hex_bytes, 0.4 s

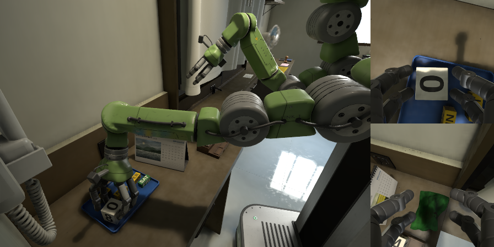R 35 221 755, -66 74 13, 20 0 98, 50, tips 19 -33 146, 18 33 146, -18 33 146, -18 -33 147. L -205 463 318, -12 93 -36, -94 0 33, 55, tips 18 35 146, 18 -36 147, -18 -35 146, -18 35 147. Camera 505, 0 51 86, 100 0 0

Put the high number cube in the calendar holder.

80081A7C27DE80A81B99C8008008008008008008008008008008008007FF80380B8008008009528007E08008008228008008228008007E6800
